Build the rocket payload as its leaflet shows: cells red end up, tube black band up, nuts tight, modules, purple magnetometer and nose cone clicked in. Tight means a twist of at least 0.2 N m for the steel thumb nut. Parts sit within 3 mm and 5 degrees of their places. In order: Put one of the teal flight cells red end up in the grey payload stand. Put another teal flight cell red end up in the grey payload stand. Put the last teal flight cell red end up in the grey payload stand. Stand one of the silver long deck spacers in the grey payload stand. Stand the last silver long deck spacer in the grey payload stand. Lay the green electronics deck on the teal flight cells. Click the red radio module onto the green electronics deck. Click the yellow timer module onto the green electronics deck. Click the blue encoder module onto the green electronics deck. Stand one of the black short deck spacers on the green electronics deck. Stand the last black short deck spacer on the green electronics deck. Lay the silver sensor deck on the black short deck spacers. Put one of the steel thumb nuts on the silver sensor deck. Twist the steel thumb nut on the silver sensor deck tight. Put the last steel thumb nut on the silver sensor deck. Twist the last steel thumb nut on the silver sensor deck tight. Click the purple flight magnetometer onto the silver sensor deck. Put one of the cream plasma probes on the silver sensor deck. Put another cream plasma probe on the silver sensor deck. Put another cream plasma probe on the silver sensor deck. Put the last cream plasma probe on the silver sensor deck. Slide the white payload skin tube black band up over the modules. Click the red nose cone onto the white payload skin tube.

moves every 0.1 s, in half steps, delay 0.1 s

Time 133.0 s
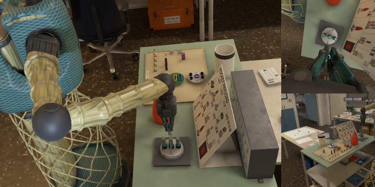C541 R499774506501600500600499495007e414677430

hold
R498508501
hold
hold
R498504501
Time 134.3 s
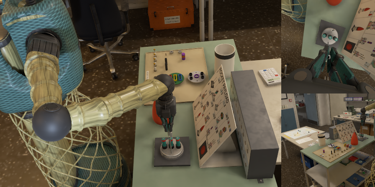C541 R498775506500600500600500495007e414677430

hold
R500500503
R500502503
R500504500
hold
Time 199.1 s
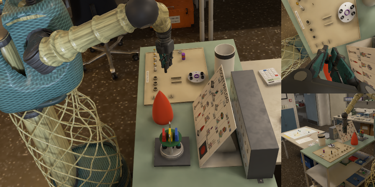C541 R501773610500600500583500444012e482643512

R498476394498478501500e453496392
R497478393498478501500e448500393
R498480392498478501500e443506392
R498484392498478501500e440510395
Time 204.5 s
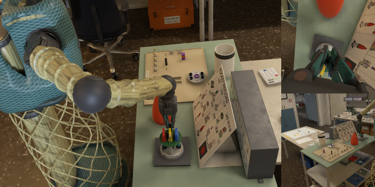C541 R499795529500600500600500496012e444668447

R498500501500500500518
R498498501
hold
hold
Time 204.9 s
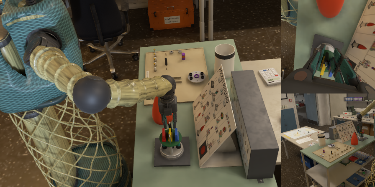C541 R499795529500600500600500496030e444668447

hold
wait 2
R501484502
R501466502
R498442501
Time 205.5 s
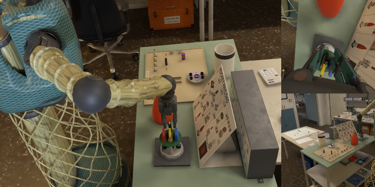C541 R500792529500600500600500496030e443667446

R498424504e466484483
R499424521
R499436541
R502454573
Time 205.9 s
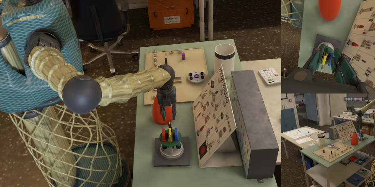C541 R499778532501600500600499495030e439662446

R500470597e565454566
R499484608e576462577
R499492608e577468582
R499500608e578470589
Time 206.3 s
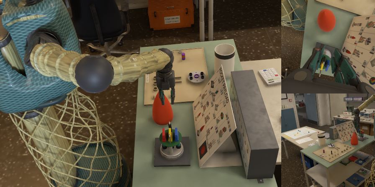C541 R499772552500600499600500496030e455652462

R500504610e574476594
R501508611e571484597
R500510610e567490597
R499512608e563496598
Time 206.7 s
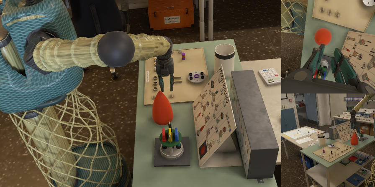C541 R499773576500600499600500496030e471648484

R502514608e558500599
R500518610e555504602
R500518610e551508603
R499520608e545512602
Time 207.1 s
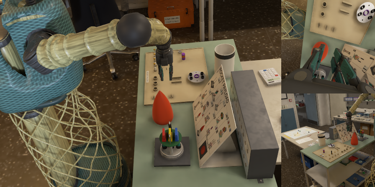C541 R499776599500600499600500496030e483648507

R500520607e539516601
R500524607e537520601
R500524607e531522600
R500526607e527524599
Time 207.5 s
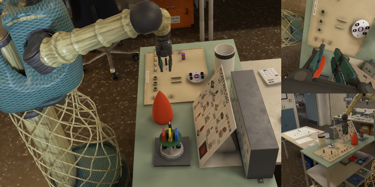C541 R499781622499600499600501496030e491652529

R500526607e523528599
R500528607e520532599
R501530604e516536597
R501532604e512538595
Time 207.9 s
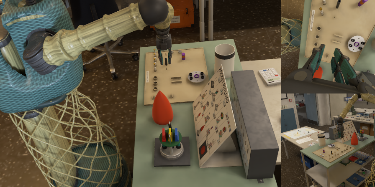C541 R499787645499600499600501496030e495659551

R501534604e507544596
R499536602e503546594
R501538601e499546592
R501542598e496552592
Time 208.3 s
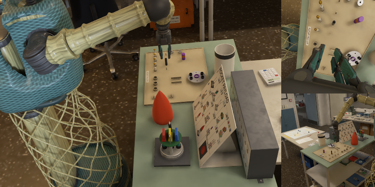C541 R499794667499600499600501496030e496668572

R502548596e494558586
R501548581e493556575
R501546563e492548560
R501536537e494534538
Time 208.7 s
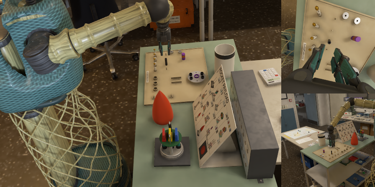C541 R499805688499600499600501496030e495680588

R501526517e496520521
R504516505e499512508
R501510502e500506503
R502504499e500500500
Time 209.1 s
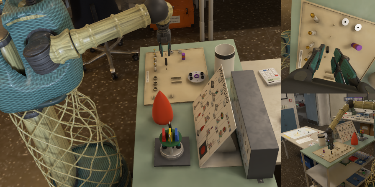C541 R499809690499600500600501496030e494683591

Re502504499
R500500500
hold
hold
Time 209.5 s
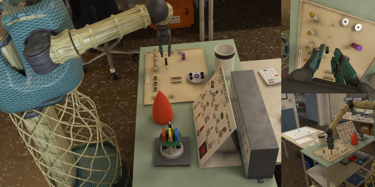C541 R499810690499600500600501496030e495684591

hold
hold
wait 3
R497508487
R496518475
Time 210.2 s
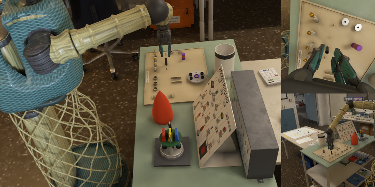C541 R499810690500600500600500496030e495684590

R497532474
R497542480e503520495
R497540490499500498500e503528500
R499530496e501522504
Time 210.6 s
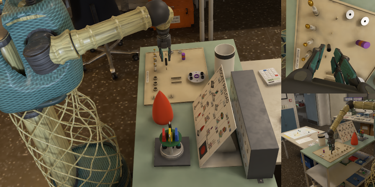C541 R498818685500600500600500495030e496688589

R500518500e499512506
R498510501e500508503
Re500502500
R500500500
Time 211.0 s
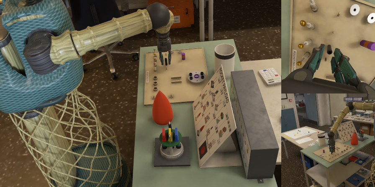C541 R498821685500600500600500495030e495690590

hold
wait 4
R500500500500500500470
hold
hold
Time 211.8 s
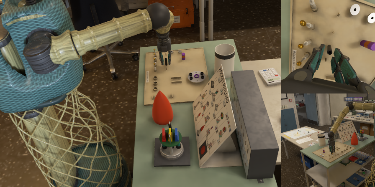C541 R498821685500600500600500495019e495690590

hold
hold
hold
R500484500
R499464498
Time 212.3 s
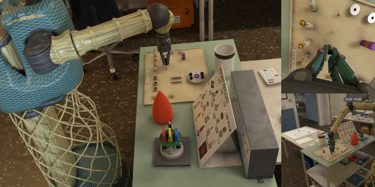C541 R498821685500600500600500495013e495689590

R499436496
R499414486e501438469
R500404464e503430446
R500408442e504428428
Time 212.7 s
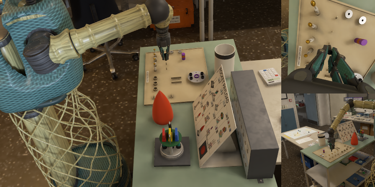C541 R498806683501600500600499495013e496676583

R500418423e504434415
R500430413
R501442405
R499448399e495448400
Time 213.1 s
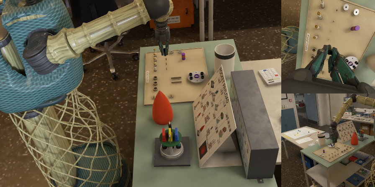C541 R498789666501600500600499496013e495661565

R499454396e492458394
R500460393e488462395
R501464392e484464396
R500468390e480468394
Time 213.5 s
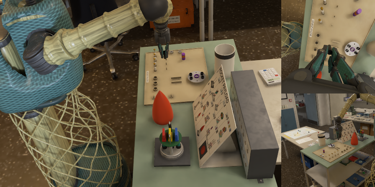C541 R498780644501600500600499496013e493652542

R500472390e477476391
R499474389
R499476389
R500478390e463486392
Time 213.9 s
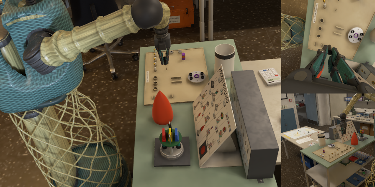C541 R498774620501600500600499496013e486646519

R500480390498500501500e459494387
R500484388e452496388
R499486386e447498391
R499486389e443504392
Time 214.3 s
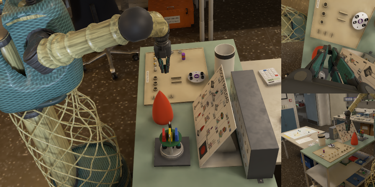C541 R498769596501600501600499496013e476646494

R499488389498500501500e438508393
R500490388e432512395
R499492386e428518396
R499494386e424526397
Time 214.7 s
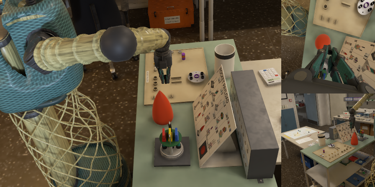C541 R498767572500600501600500496013e461649471

R500496388e421530404
R500498388e417534408
R500500388e415544412
R499502389
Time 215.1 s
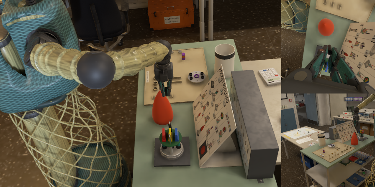C541 R498766547500600501600500496013e443657450

R499506389
R500508388e409570427
R500512388
R500518390
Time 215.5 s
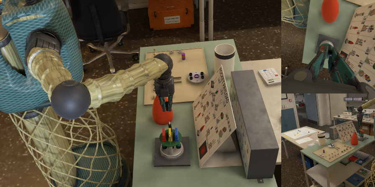C541 R498767523500600501600500496013e422672434

R500526403
R499530424
R500530454
R501526482
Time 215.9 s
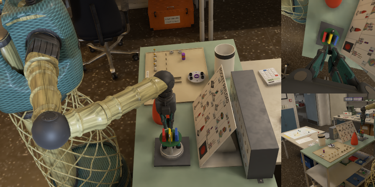C541 R498773504500600501600500495013e410687427

R502518496
R500510503
R497504502
hold
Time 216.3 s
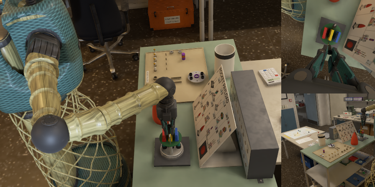C541 R498776503500600499600500495013e410686427

hold
hold
hold
hold
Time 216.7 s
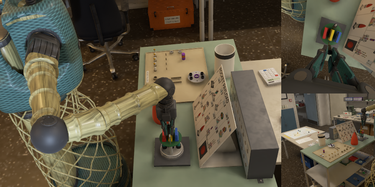C541 R498776503500600500600500495013e410687427

hold
R500498503
hold
hold
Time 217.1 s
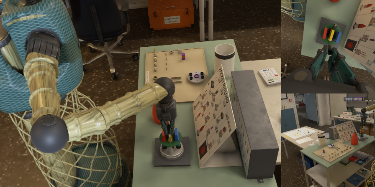C541 R498776503500600500600500495013e410686427

hold
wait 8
R500500500
R500502500
R498504501
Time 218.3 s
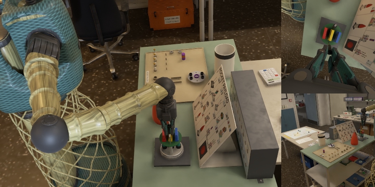C541 R498776503500600500600500495013e410687427

R498508501
R498510501
R500510500
R501510502
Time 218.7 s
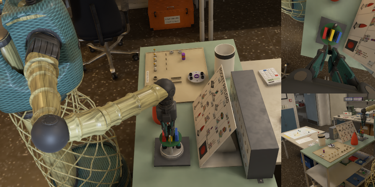C541 R498778503500600499600500495013e411686427

R500510503
R500508503
hold
hold
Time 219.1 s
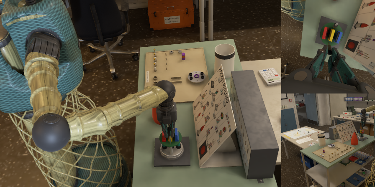C541 R498780503500600499600500495013e412685427

hold
R498514501e499508498
R498532501
R500550500
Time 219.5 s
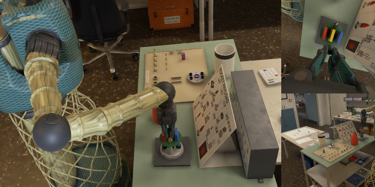C541 R498783503500600499600500495013e413686428

R500560500
R498550501
R500532503502500499500
R498516501
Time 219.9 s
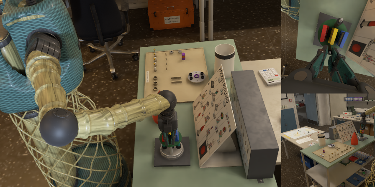C541 R498794503500600500600500496013e418683430

R498508501
hold
hold
hold
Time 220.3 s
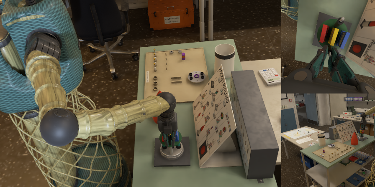C541 R498795503500600500600500496013e418683430

R500502500500500500540
R500500500500500500540
R498498501500500500540
R500496503500500500540
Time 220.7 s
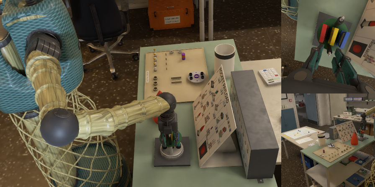C541 R498795503500600500600500496057e418684430

R500498503498500501539
hold
R498498501500500500500
hold
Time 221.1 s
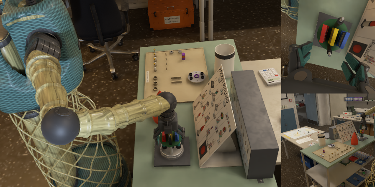C541 R498795503500600500600500496096e418683430

hold
hold
hold
R501484502
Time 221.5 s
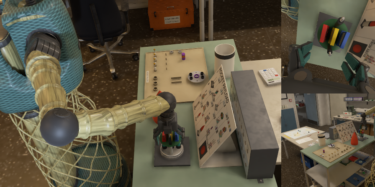C541 R498794503500600500600500496096e418683430

R500466500
R498444501e469516486
R499432506e469516486
R505436519e497490500
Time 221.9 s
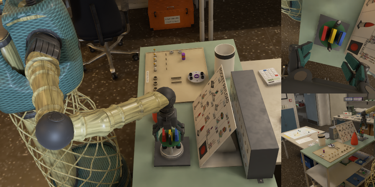C541 R498784503500600500600500495096e412686428

R513450538e530458515
R521466565
R525476590
R530480606
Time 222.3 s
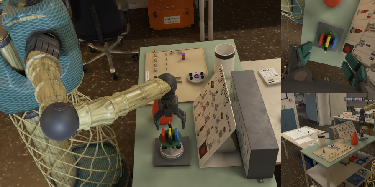C541 R502776515500600500600500496096e425672435

R531486610e604432576
R530492609e598450578
R530496606e592458580
R533498606502498499500e588464586
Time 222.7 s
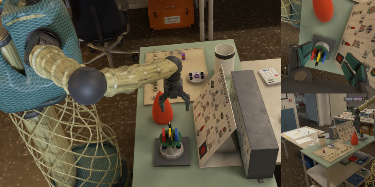C541 R508774539500600499600500496096e448658453

R534498608e584470589
R533500609e578478589
R531500610e574484590
R530502609e569490591
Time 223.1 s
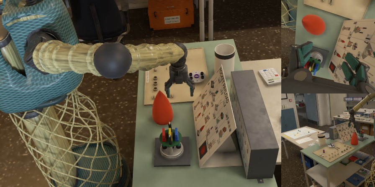C541 R516774565500600499600500497096e466653473

R534504608e565494592
R534506608502498499500e560500592
R533506606e556504596
R532508608e551506597
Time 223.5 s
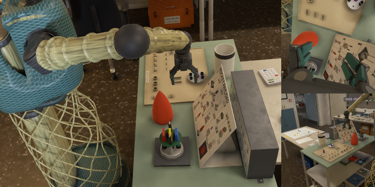C541 R522776586499600499600501498096e479653495

R533508609e547512595
R533510606e543516593
R533512606502498499500e539520594
R534514608e536522597
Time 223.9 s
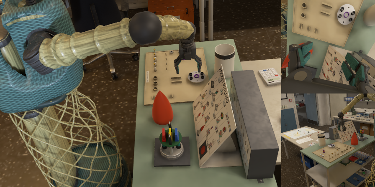C541 R529778609499600499600501498096e489656516

R533518606e533528596
R533518606e529530594
R532522605e524534595
R532528602e522542595
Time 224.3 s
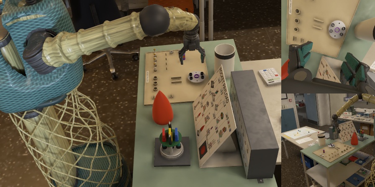C541 R536782632499600499600501498096e496662537

R530534596e517544589
R524540573
R516548543
R507566515
